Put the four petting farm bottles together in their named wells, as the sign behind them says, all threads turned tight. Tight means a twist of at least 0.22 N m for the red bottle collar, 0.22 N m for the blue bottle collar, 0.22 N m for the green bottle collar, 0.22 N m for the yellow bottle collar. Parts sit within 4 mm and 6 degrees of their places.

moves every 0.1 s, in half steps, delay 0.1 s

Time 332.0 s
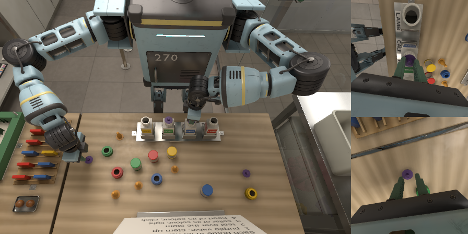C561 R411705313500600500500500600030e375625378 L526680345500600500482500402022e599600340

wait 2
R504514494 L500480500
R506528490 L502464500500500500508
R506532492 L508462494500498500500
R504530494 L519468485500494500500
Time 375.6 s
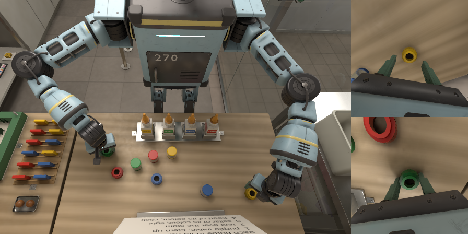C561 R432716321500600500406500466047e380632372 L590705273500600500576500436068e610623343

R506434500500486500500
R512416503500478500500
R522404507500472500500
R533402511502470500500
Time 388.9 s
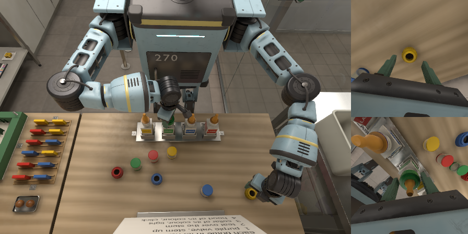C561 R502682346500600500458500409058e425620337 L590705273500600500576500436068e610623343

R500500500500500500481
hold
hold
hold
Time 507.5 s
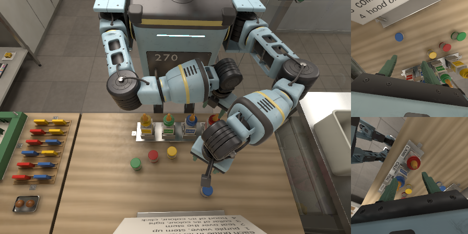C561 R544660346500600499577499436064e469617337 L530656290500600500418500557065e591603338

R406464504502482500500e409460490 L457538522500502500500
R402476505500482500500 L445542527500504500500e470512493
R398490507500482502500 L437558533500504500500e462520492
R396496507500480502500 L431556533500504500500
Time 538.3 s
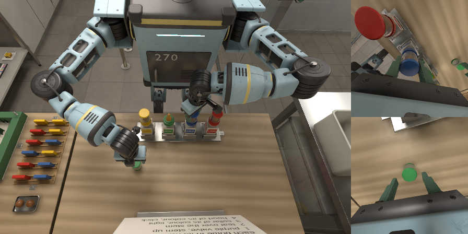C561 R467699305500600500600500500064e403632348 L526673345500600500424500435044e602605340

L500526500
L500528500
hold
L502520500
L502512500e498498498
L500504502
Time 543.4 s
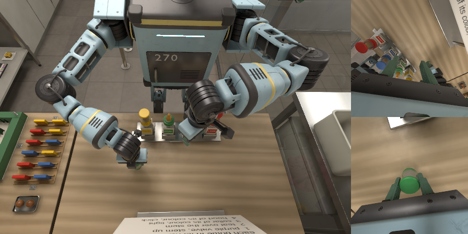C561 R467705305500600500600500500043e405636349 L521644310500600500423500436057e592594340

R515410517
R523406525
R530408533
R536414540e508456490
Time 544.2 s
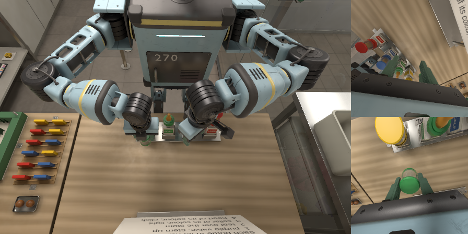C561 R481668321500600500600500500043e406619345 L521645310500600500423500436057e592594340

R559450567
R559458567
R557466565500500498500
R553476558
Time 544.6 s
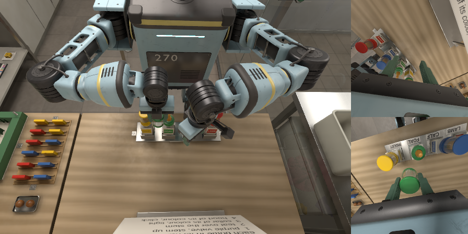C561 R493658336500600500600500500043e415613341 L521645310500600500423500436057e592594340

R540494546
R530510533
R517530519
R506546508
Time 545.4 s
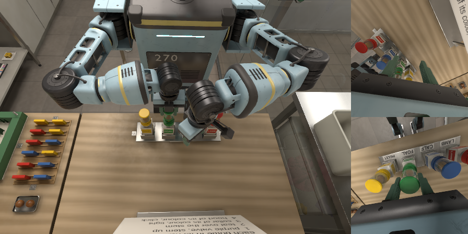C561 R502667346500600500600500500043e424617337 L521645310500600500423500436057e592594340

hold
hold
hold
R496506500500500490500
R494514500499500478500
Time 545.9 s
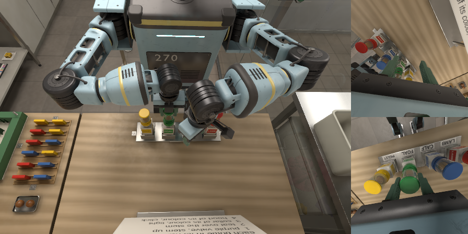C561 R502668346500600500600500500043e424617337 L521645310500600500423500436057e592594340

R492516500501500474500
R494516500501500478500
R500512500499500486500
R502508500
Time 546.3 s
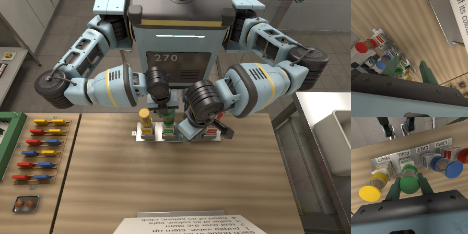C561 R500671346517599500599483500043e414623342 L521645310500600500423500436057e592594340

R504504500
R504504500500500504500
R504504500501500512500
R504504500501500520500e541478482
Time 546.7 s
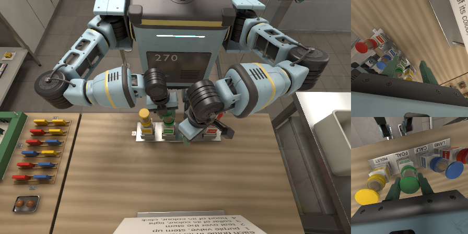C561 R501673346518598500598482500043e414624342 L521645310500600500423500436057e592594340

R504504500501500522500
R504506500499500520500
R502506500499500514500
R500506500500500506500
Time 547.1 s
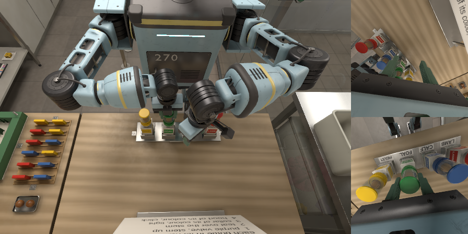C561 R502673346503600500600497500043e423620338 L521645310500600500423500436057e592594340

R500506500
R500506500500500500500
hold
hold
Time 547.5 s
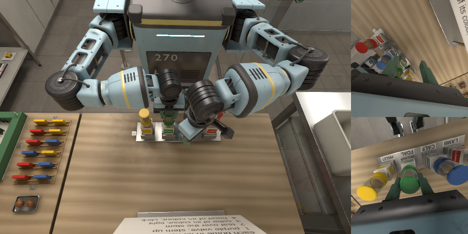C561 R502673346500600500600500500043e425620338 L521645310500600500423500436057e592594340

R500510500
R500514500
R498520500
R498524500
R500526500
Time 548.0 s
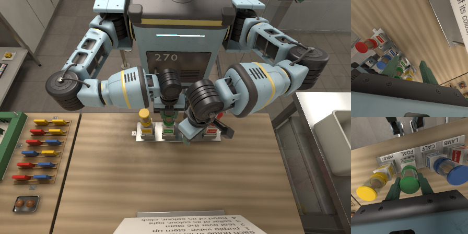C561 R502674346500600499600500500043e425620338 L521645310500600500423500436057e592594340

R500528500
R500530502
hold
R500522502
R498514502
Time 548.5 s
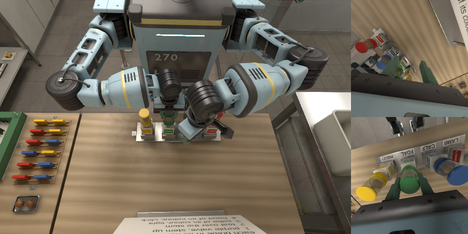C561 R502674346500600499600500500043e425620338 L521645310500600500423500436057e592594340

R500506502
R500498502
R500494502
R500490500
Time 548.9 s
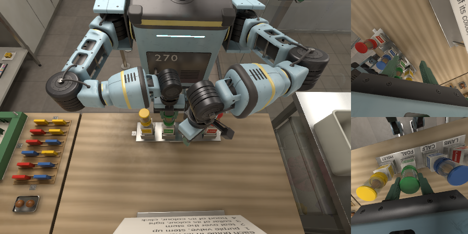C561 R502674346500600499600500500043e425620337 L521645310500600500423500436057e592594340

R500492500
hold
hold
R500504500
R500508500
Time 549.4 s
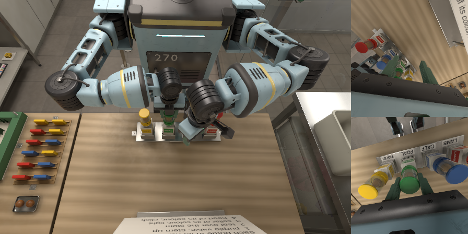C561 R502672346500600499600500500043e425619337 L521644310500600500423500436057e592594340

R500508500
R500506502
hold
hold
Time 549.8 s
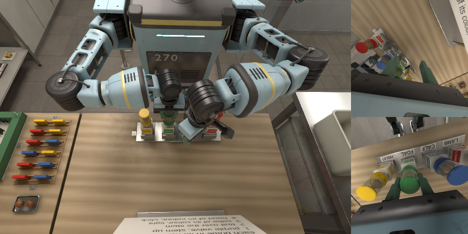C561 R502674346500600499600500500043e425620337 L521644310500600500423500436057e592594340

hold
R500502500502500500513
hold
hold
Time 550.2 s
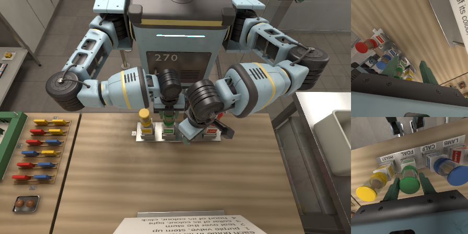C561 R502674346500600500600500500056e425620338 L521644310500600500423500436057e592594340

hold
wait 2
R500482500500500500504
R500462500
R498452500
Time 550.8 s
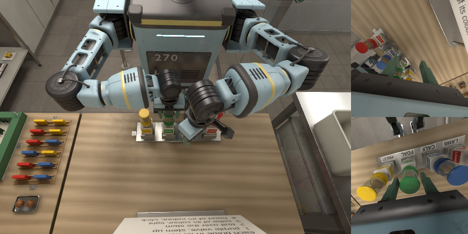C561 R502672346500600500600500500058e425620337 L521645310500600500423500436057e592594340

R496448498
R485452487
R469460475
R450464460
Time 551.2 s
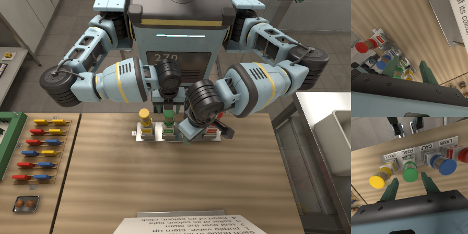C561 R501662345500600500600500500060e423614338 L521644310500600500423500436057e592594340

R438466449
R431466445
R427466443
R433466447
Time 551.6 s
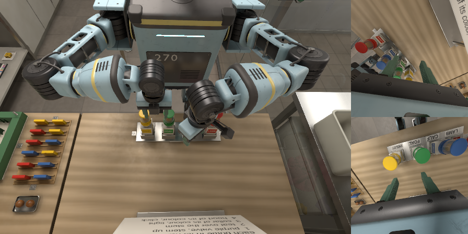C561 R488654334501600500600499500060e411611343 L521645310500600500423500436057e592594340

R440468451500500502500
R450476460
R460482468
R473488477
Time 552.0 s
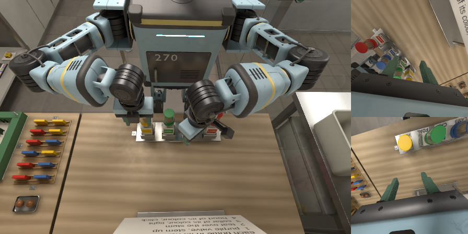C561 R475647324500600500600500500060e403609348 L521645310500600500423500436057e592594340

R483492487
R492496494
R498498498
hold
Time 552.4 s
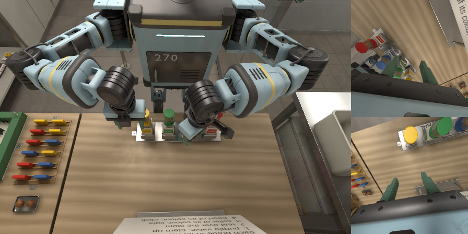C561 R471645320500600500600500500060e401609349 L521645310500600500423500436057e592594340

hold
hold
hold
hold
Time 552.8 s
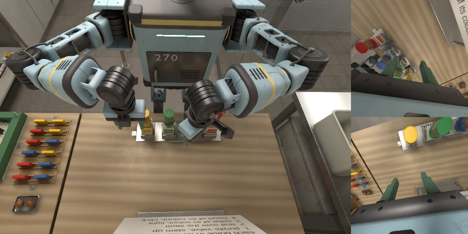C561 R471645320500600500600500500060e401609349 L521645310500600500423500436057e592594340

hold
hold
hold
hold
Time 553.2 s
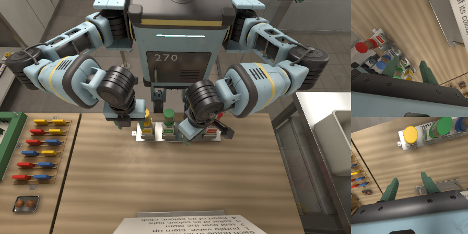C561 R471645320500600500600500500060e401609349 L521645310500600500423500436057e592594340

done
